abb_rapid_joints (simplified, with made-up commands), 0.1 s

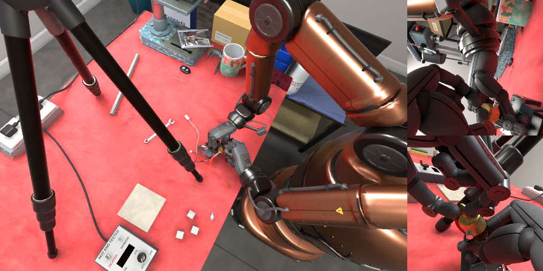R joints 106 47 0 125 -81 -69 26, 121 -476 814, 58 19 -79, 61 -74 27, 0, tips 12 45 101, 18 33 102, 4 29 97, -8 37 47. L joints -68 91 -6 78 -65 -59 -1, 112 -456 864, -10 -69 -72, 72 45 -53, 2, tips 16 -27 91, 16 -45 92, 5 -38 54, -8 -36 47. Torso joints 141. Camera 358 -435 1466, -38 -15 -91, -49 87 6
T_ROB_R: MoveAbsJ [105.8,47.3,0.2,125.5,-80.8,-68.9,25.8], v10, fine, tool0;
T_ROB_R: g_MoveTo 0.0;
T_ROB_R: Set_thumb [12.1,44.7,100.6];
T_ROB_R: Set_index [17.8,33.0,101.8];
T_ROB_R: Set_middle [3.7,29.0,96.9];
T_ROB_R: Set_ring [-8.2,36.8,47.1];
T_ROB_L: MoveAbsJ [-68.3,91.3,-6.4,78.0,-65.3,-59.1,-1.2], v10, fine, tool0;
T_ROB_L: g_MoveTo 1.7;
T_ROB_L: Set_thumb [16.0,-27.1,91.2];
T_ROB_L: Set_index [16.1,-44.9,91.5];
T_ROB_L: Set_middle [5.3,-38.0,53.6];
T_ROB_L: Set_ring [-8.3,-35.9,47.4];
Set_torso [141.0];

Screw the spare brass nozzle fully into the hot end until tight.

T_ROB_R: MoveAbsJ [106.0,47.4,0.1,125.5,-81.1,-69.2,25.6], v10, fine, tool0;
T_ROB_R: Set_thumb [19.2,65.0,88.3];
T_ROB_R: Set_index [9.8,16.8,90.3];
T_ROB_R: Set_middle [3.8,25.9,95.0];
T_ROB_R: Set_ring [-8.2,36.2,47.1];
T_ROB_L: MoveAbsJ [-68.2,91.4,-6.1,77.6,-65.1,-59.1,-1.0], v20, fine, tool0;
T_ROB_L: g_MoveTo 0.0;
T_ROB_L: Set_thumb [15.5,-33.6,88.2];
T_ROB_L: Set_index [17.1,-39.5,88.5];
T_ROB_L: Set_middle [5.3,-38.0,53.5];
T_ROB_L: Set_ring [-8.3,-36.0,47.8];
